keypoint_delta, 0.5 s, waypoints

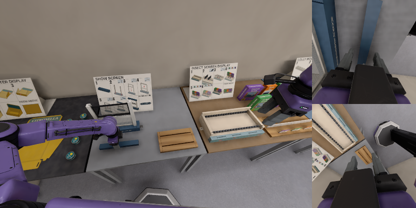R 407 351 248, -9 100 2, -27 -1 -96, 46. L -243 718 304, -1 100 0, 13 0 -99, 62. Base. Camera 768, 0 75 66, 100 0 0

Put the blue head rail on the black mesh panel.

R500500500 L501533499 B500500500
